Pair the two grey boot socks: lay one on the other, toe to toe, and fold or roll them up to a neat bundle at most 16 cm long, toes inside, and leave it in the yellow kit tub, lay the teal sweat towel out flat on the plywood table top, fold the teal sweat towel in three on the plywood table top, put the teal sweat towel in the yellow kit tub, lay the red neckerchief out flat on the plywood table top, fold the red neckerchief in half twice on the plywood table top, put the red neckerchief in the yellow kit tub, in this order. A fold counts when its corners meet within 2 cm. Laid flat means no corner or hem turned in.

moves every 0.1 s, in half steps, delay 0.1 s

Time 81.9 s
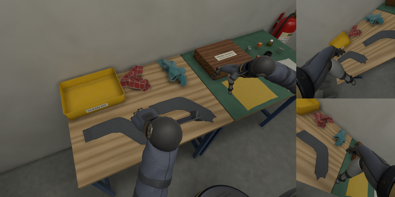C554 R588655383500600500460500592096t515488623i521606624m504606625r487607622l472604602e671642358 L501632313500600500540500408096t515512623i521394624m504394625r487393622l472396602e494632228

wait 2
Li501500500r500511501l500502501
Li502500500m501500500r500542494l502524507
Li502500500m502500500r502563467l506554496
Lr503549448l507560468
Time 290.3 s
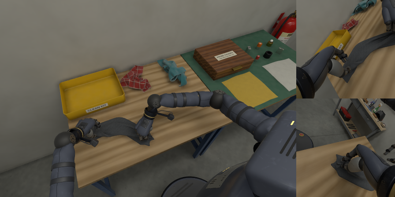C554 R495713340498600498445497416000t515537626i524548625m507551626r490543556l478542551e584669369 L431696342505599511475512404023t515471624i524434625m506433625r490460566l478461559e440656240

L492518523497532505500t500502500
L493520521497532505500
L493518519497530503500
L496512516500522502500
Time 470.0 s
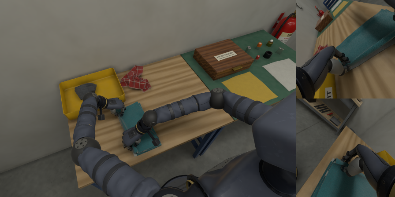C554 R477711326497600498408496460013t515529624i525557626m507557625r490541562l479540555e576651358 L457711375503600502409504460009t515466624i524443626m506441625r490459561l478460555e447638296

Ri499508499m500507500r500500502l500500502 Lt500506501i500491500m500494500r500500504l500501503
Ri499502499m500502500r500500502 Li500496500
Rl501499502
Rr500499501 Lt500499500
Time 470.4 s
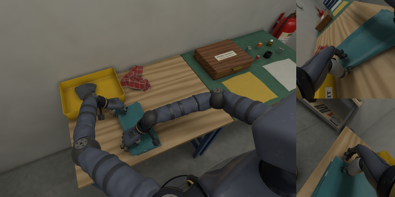C554 R477711326497600498408496460026t515526625i524567625m506568625r490541565l479539559e576651358 L457711375503600502409504460027t515474625i524433625m506432625r490460566l478461560e447638296

Rr500499501
hold
hold
hold
L500498500
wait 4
R500490500 L500492500
R500476500 L500476500
R502456500500502500500 L502456499
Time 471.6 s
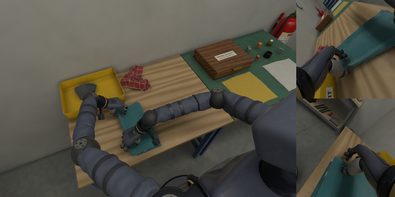C554 R477708326497600498408496460026t515526625i524567625m506568625r490540566l479539560e576650359 L457709376503600502408504460026t515474625i524433625m506432625r490460566l478461560e447637296

R506438501500504500500 L500436498e479462486
R512436503500510500500t500492500i500509501m500508501 L500434498t500508500i500492500m500492500e481460487
R523448508500518500500t500486500i500514501m500514501 L502448499t500514500i500486500m500486500
R532468510500526498500i500512500m500512500 L504466499
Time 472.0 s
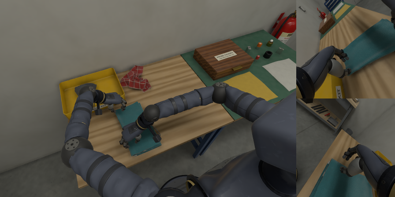C554 R479696327496600499406496468041t515519625i524575626m506575626r490540566l479539560e579645363 L457696375503600502408504460041t515481625i524425626m506425625r490460566l478461560e443630293

R538482514500532498500 L504478501m500494500
R540490514500534500500 L504486501
R540492514500536500500 L504488499
R540490512500536500500e532506510 L505488497
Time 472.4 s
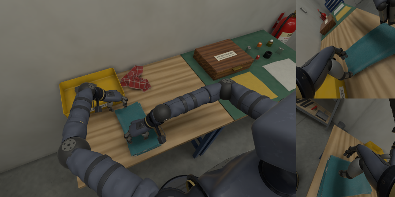C554 R488693330496600500400496492054t515512625i524581625m506581625r490540566l479539560e587646366 L458693375503600502409504460054t515487625i524419625m506419625r490460566l478461560e442629292

R540490512500536500500 L504488499
R542490515500536500500 L502488499
R541490517500536500500 L502486499
R540490514500536498500 L502486499
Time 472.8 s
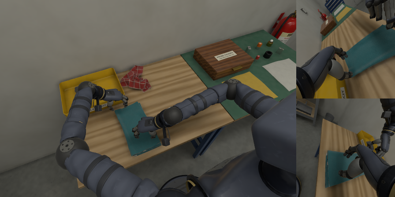C554 R496691334496600501402495519054t515512625i524581625m506581625r490540566l479539560e594648368 L458690375503600502408504460054t515488625i524419625m506419625r490460566l478461560e441627291

R540492514500534498500 L502488499
R540492512500534500500 L503488497
R542492515500536500500 L505488497
R540490514500536498500e512502501 L504488499
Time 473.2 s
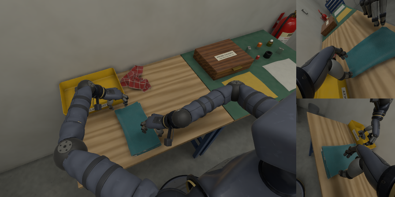C554 R505689337496600502410496544054t515512625i524581625m506581625r490540566l479539560e598651368 L459687374503600502409504460054t515488625i524419625m506419625r490460566l478461560e440626290

R540490514500534498500 L504488499
R540490514500534498500 L502488499
R538492512498534500500 L502490499
R531492510500528500500 L504490499
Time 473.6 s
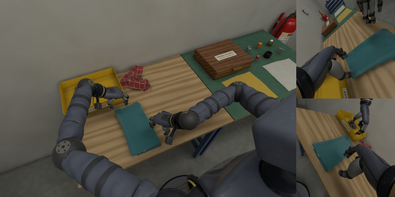C554 R514687340497600502424496565054t515512625i524581625m506581625r490540566l479539560e601652367 L460685374503600502409504460054t515488625i524419625m506419625r490460566l478461560e440625290

R523496508500520498500 L502492499
R513498505500510498500
R506500501500504498500 L500498500
R500500500
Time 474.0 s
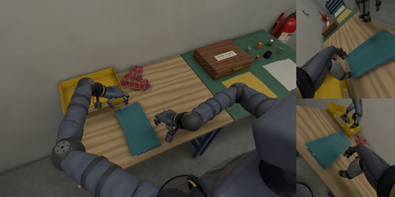C554 R517686341497600502431496572054t515512625i524581625m506581625r490540566l479539560e602653367 L460684374503600502409504460054t515488625i524419625m506419625r490460566l478461560e440625290

hold
hold
R490504498500504500500 L509514504
R479510495500510500500 L517530513
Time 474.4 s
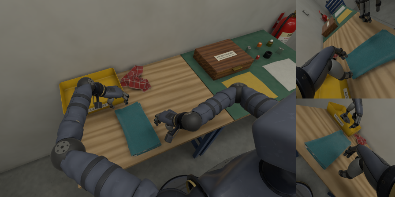C554 R516687341498600503432496573054t515512625i524581625m506581625r490540566l479539560e600653367 L461685375503600502409504460054t515488625i524419625m506419625r490460566l478461560e440625290

R461522492500520500500 L531552522500498500500e518520525
R444528492500526500500e433516471 L542568531e526528537
R441532489500528500500e430516466 L545580532e535538540
R447534491502526500500 L542578529500498500500e538540538
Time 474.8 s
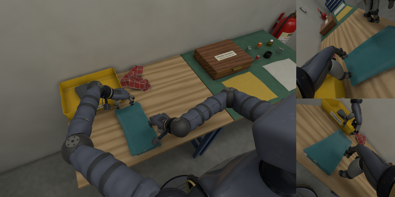C554 R506692339498600503446497584054t515512625i524581625m506582625r490540566l479539560e588657361 L469698380504600501409504459054t515488625i524419625m506419625r490460566l478461560e446631297

R463536493502518500500 L532566521
R479534495500510502500 L519554513
R492532498500504502500 L509542504
R498528500 L504534501
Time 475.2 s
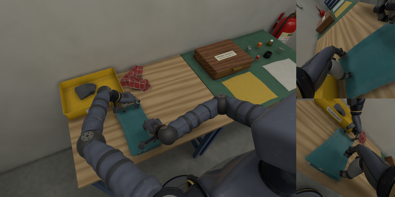C554 R500700338498600503454497589054t515512625i524581625m506581625r490540566l479539560e582660356 L473711384504600501409504458054t515488625i524419625m506419625r490460566l478461560e452638302

R500518500 L504522499
R500510500 L509512498
L514504495
L516502494
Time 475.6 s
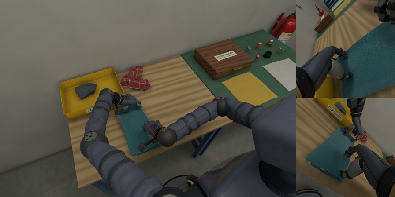C554 R500702338498600503454496588054t515512625i524581625m506582625r490540566l479539560e583662355 L475713383503600502409504458054t514488625i524419625m506419625r490460566l478461560e453640302

L516492496t501499500m500499500
L513478497
L513462499t502499500
L512452501t501500500
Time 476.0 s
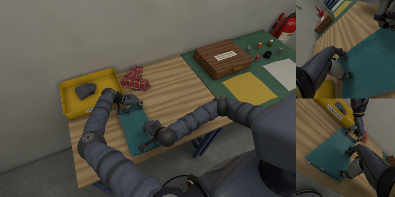C554 R500702338498600503453496588054t515512625i524581625m506582625r490540566l479539560e583662355 L478709383503600501409504458054t515488625i524419625m506419625r490460566l478461560e450637301

L512458501e490474499
L508470500e492478498
L504484501
hold
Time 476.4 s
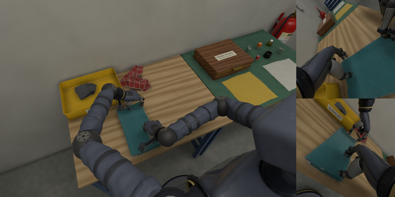C554 R500702338498600503453496588054t515512625i524581625m506581625r490540566l479539560e583662355 L479702383503600501409504458054t515488625i524419625m506418625r490460566l478461560e449633300

hold
R500508500 L500508500
R502516500 L502516499
R501528502 L504528499
R501536502500502500500 L504536499500502500500
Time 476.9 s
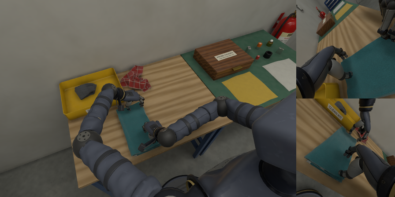C554 R500705338498600503453496588054t515512625i524581625m506582625r490540566l479539560e584663354 L480705383503600501409504458054t515488625i524419625m506418625r490460566l478461560e450635301

R501540502e503510495 L504540499
R500538502500502500500 L504538499
R499530504 L504532499
R500520502 L502520500
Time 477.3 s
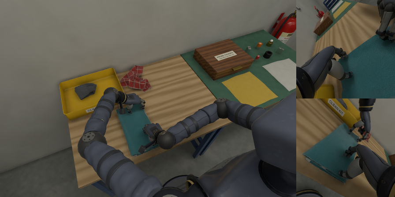C554 R500713339498600503455497589054t515512625i524581625m506581625r490540566l479539560e584665353 L481713383504600501409504459054t515488625i524419625m506419625r490460566l478461560e452640302

R502512500 L500516498500502502500t499500500
Rt501506500i500496500m500496500 Lt499496500i500504500m500504500
R499510504t500507500i500495500m500495500 Lt500495500i500505500m500505500
R498510508i500495500m500495500 Li500505500
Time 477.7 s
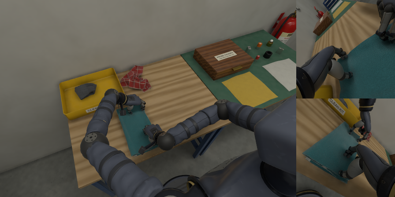C554 R500714339498600503455496589052t515513624i524580625m506580625r490540566l479539560e584665353 L481713383504600502409504460051t515487625i524422625m506421625r490460566l478461560e453640302

R498508510i500495500m500495500 Lt500495500i500504500m500504500
R498510510i500495500m500495500 Li500505500m500504500
R498510510i500495500m500495500 Lt501495500m500504500
R498510510t501500500i500495500m500495500 Li500504500m500504500
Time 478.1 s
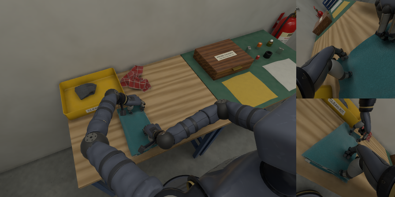C554 R499714340498600503455497589045t514514625i524574625m506574625r490540566l479539560e584665353 L481714383503600502409503460045t515486625i524427625m507425625r490460566l478461560e453640302

R498510510i500495500m500495500 Lt500495499i500504500m500504500
R498510510i500495500m500495500 Lt500494499i500505500m500504500
R498510508i500495500m500495500 Lt500494500i500505500m500504500
R498510508t501502500i500495500m500495500 Li500505500m500504500
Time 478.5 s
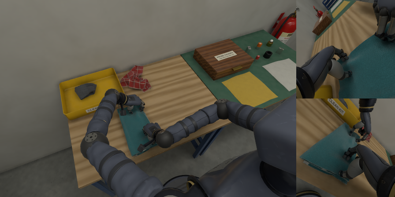C554 R499714341498600503455497589043t514510624i524569625m506569625r490540566l479539560e584665353 L481714383503600502409503460038t514482624i524430625m507429625r490460566l478461560e453640302

R498510510i500495500m500495500 Lt501495500i500505500m500504500
R498510510i500494500m500495500 Lt501494500i500506500m500504501
R498510510i500494500m500495500 Li500506500m500504501
R498510508i500494500m500495500 Lt500494500i500507500m500505500
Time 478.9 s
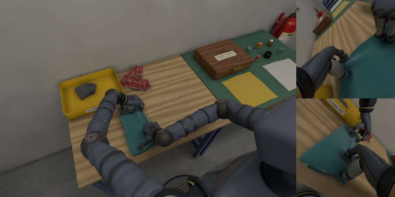C554 R498714342498600503455497589039t514509624i524563626m506563625r490540566l479539560e584664353 L481714383503600502409503460030t515480625i524435626m507434625r490460566l478461560e453640302

R498510508i500494500m500495500 Lt500494500i499507500m500506500
R498510508i500493500m500495500 Lt500493500i499508499m499506500
R498510510i500493499m500495500 Lt500493500i499509499m499506500
R498510510i500492499m500495500 Lt500497499i500508499m500506499
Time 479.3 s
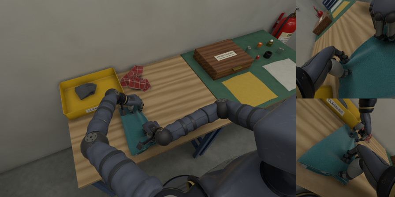C554 R498714344498600503455496589033t514509624i524556626m506557625r490540566l479539560e584664354 L481714383503600502409503460021t515477625i524441626m506440626r490460566l478461560e453640302

R498512508i500493499m500495500 Lm500506499
Ri500494499m500495500 Li500502499m500506500
R499510504m500495500 Li499501499m500506500
Ri499497499m500494500 Lm500506499
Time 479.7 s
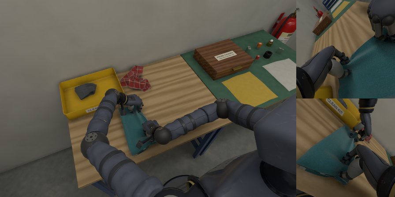C554 R497714345498600503455497589028t515508624i524549625m507552626r490540566l479539560e584664354 L481714383503600502409503460019t515478625i524445626m507444626r490460566l478461560e453640302

Rt500512500i499497499m499498499 Lt501491499i499506499m499503498
Rt501518499i498494498m499495497r500500498l500500498 L496514499t501485498i499508498m499505497r500500498l501499498
Rt501523498i497492497m499493496r500500497l500500497 Lt502481496i498510497m499507496r500500497
Rt502521497m499492496r500500497l501500497 L496512499t502481495i498510496m499508496r500500497l501499497
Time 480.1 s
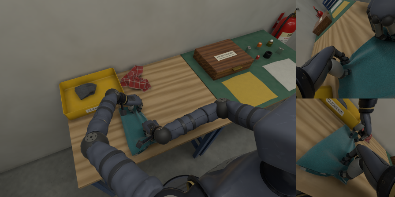C554 R497714345498600503455496589018t515514625i524547625m506549625r490540565l479539559e584664354 L481714383503600502409504460014t515476625i524447626m506446625r490460565l479461558e453640302

Rt501519497m499492497r500500497l501501497 Lm499508497r500500497
Rt501518497r500500497 Lr500500497l500500498
Rr500500497l500500498 Li497508497r500500497l500500498
Rt501518497r500500497l500500498 Lt502483496m500507497r500500497l500500498
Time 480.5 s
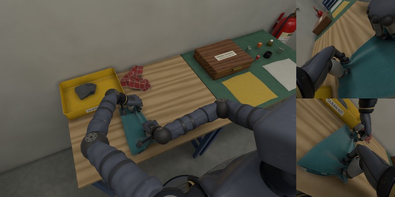C554 R497714345498600503455496589012t515518624i523545624m506546625r490540561l479540555e584664354 L481714383503600502409503460011t515474624i525449625m506448625r490460561l479460556e453640302

Rt501518497l500500498 Li497509497r500499497l500499498
Rr500501498l500501498 Ll500499498
Rt501519497l500501498 Lt502482496m500507497r500499498l500499498
Rr499501498 Lm499508497r500499498l500499498
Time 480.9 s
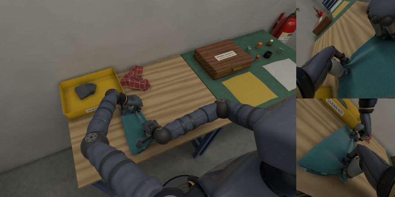C554 R497714345498600503455496589011t515519625i523545624m506546625r491541558l479541552e584664354 L481714383503600502408503460010t515474625i524449626m507448625r490459557l478459552e453640302

Rr499501499l500501499 Li498509497
R498500500t501519496 L492500498500498500500t502481495i497510496r499499499
R494484499r500502499e491488504 L486486497m500508496r499498499e486484490
R486458497500498500500e483476508 L477460492500496500500e473468485
R479430493500494500500e477470511 L470430488500494500500
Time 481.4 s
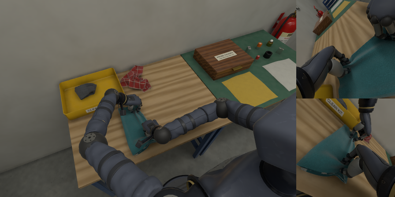C554 R496711345498600503455497589010t515521625i523545624m506546625r490542556l478541551e582662355 L480712382503600501409503459009t515473625i524450626m506449625r490457556l478458551e450637300

R487414495500490500500e485466517 L472412489500488498500
R503412503500488500500e499462527 L481408493500484498500
R524414519500484500500e524460537 L494412500500478500500
R540418531500478500500e546460545 L507418506500470500500
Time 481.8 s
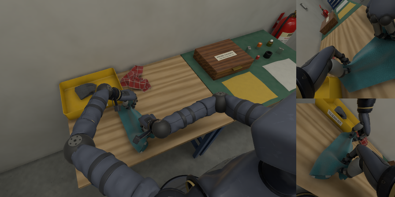C554 R495694345498600503448496585010t515521625i523545624m506546625r490543556l478541551e582654360 L475694380503600502413504450009t514473625i524450626m507449625r490457556l478458551e443627294

R550422538500474500500e562458547 L514420510500466500500
R552426538500474500500e567458544 L515424508498466500500
R546436537500474500500 L511434505500466500500
R539450535500474500500 L506448500500466500500
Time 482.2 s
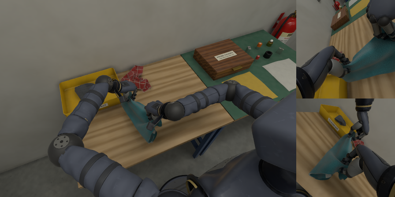C554 R505677353497600503433496574010t516521625i523545624m506546625r490543556l478541551e596645369 L477677382502600502428503431008t513473625i524450625m507449625r490457556l478458551e439615290

R532462535498474500500 L501462496500466500500m498508496
R528470536498474500500 L500472494500466500500
R524476537500474500500 L500476492500464500500
R524478537500474500500 L502476492500464500500e496458483
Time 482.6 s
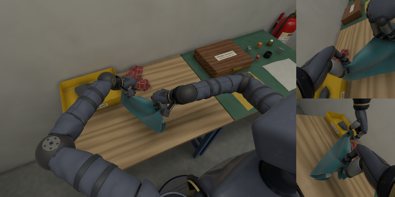C554 R512669360497600502420496560009t517521625i523545624m506546625r490543556l478541551e608641373 L477670381501600503448504415008t511473624i523450625m505449626r490457556l478458551e437608286

R524478535500472500500 L502476492500464498500e499458487
R524478535500472500500 L500476492500464500500e501464490
R522480536500474500500 L501480490498464500500e503468495
R519484538500474500500 L505486489498464500500e505470497
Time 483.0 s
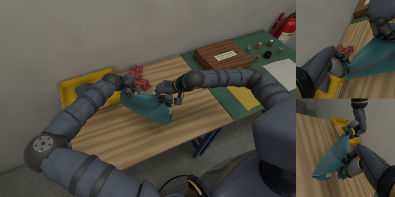C554 R516665368497600502410496542009t518521625i523545624m506546625r490543556l478541551e618637375 L478665380501600504472504404008t510473624i523451625m505449626r490457556l478458551e438600283

R517488539500474500500 L507490489500464500500e506472500
R515492539500474500500 L509490490500464500500e506478501
R513492538500474500500 L511492490500466500500
R511494536500476500500t498517496 L511492490500468502500
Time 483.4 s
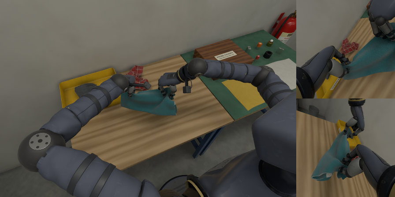C554 R519662376496600501403496524009t519521625i523545624m506546625r490543556l478541551e623634375 L479662377500600504498504400008t510472624i523451625m505449626r490457556l478458551e439595284

R509496529500480500500 L506494491500474502500
R508496518500486500500 L503496495500482500500i498509497
R504498509 L501498496
hold
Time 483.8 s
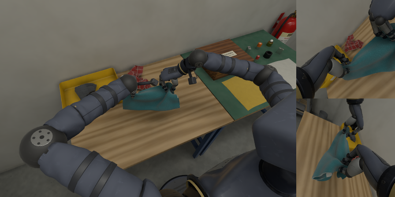C554 R521661382496600500401496511009t519521625i523545624m506546625r490543556l478541551e624634375 L481661376499600504514504401007t510472624i524451625m505449626r490457556l478458551e440594285

L500500500500498500500
L500500500t506482496m500509496
R502500500
Lt506481496
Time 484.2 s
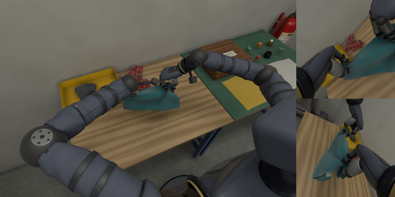C554 R521661382496600501401496511009t519521625i523545624m506546625r490543556l478541551e624634375 L481661376499600504515504401007t510472624i524451625m506449626r490457556l478458551e440594285

Lt506481495m500510495
hold
Lt506481495 B502500501
B510500508
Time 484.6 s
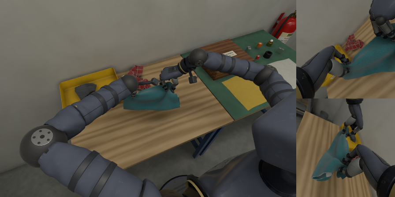C554 R521661382496600501401496511009t519521625i523545624m506546625r490543556l478541551e624634375 L480661376499600504515504401007t511472625i525451625m508449626r490457556l478458551e439594285

B524500519
B538501527
R490506508499498498500 L488508507t505480495 B549501531
B556501536
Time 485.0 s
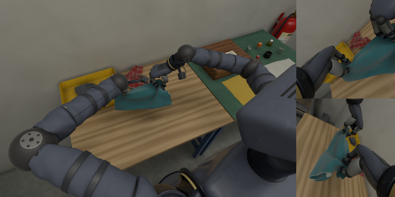C554 R503661389496600500400496501009t519521624i523545624m506546625r490543556l478541551e605634393 L463661380499600504525504403007t511472625i525451625m508449626r490457556l478458551e431594285

L498502501 B559501539
Lm497511495 B556501540
B548500537
L500496494500500500500 B538500529
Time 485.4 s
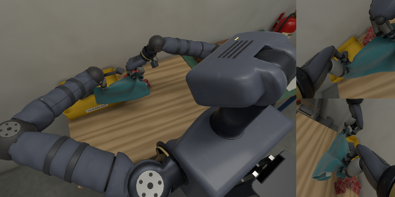C554 R475661402496600499401496489009t520522624i523545624m506546625r490543556l478541551e577634417 L437662387498600503536504407007t509472625i525451625m506449627r490457556l478458551e417594289

L503496495 B524499519
R509496496 L507496498 B510499507
hold
hold
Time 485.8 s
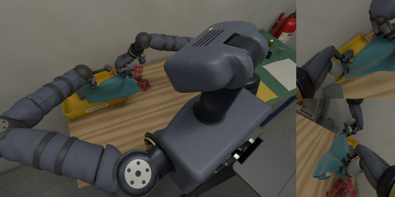C554 R468661405497600499401496486009t520522624i523545624m506546625r490543556l478541551e570634423 L431662389499600503539504408007t509472625i524451625m505449627r490457556l478458551e413594291

hold
hold
hold
hold
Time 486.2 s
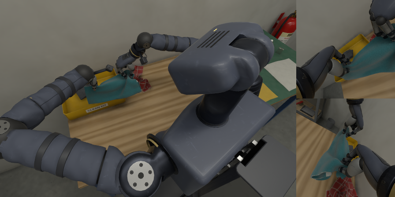C554 R468661404496600499401496486009t520522624i523545624m506546625r490543556l478541551e570634423 L430662388498600503539504408007t509472625i524451625m505449627r490457556l478458551e414594290

hold
hold
hold
B500500500
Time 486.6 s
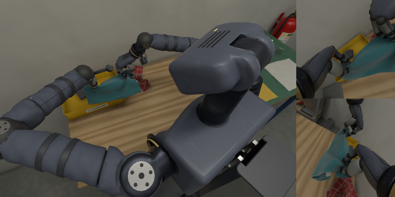C554 R469661404496600499401496486009t520522624i523545624m506546625r490543556l478541551e570634423 L431661388498600503539504408007t509472625i524451625m505449627r490457556l478458551e414594290

R500502500 L500502500
R500512500e500512500 L500512500e500512500
R502528500e500528500 L502526499e500528500
R502540500e500540500 L500540500e500540500
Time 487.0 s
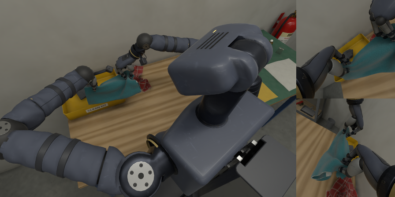C554 R468664404496600499401496486009t520522624i523545624m506546625r490543556l478541551e570637423 L431664388498600503539504408006t509472625i524451625m505449627r490457556l478458551e414597290

R500542500e500542500 L498542500e500542500
R500534500e500536500 L498534500e500536498
R500516500 L500516500
hold
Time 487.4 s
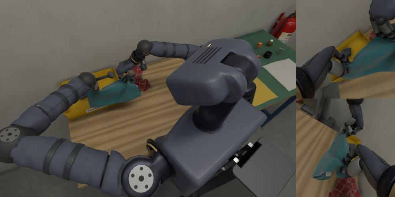C554 R468671404496600499401496486009t520522624i523545624m506546625r490543556l478541551e570644423 L431671388498600503539504408007t509472625i524451625m505449627r490457556l478458551e414604290

R502498499 L500498498
hold
hold
hold
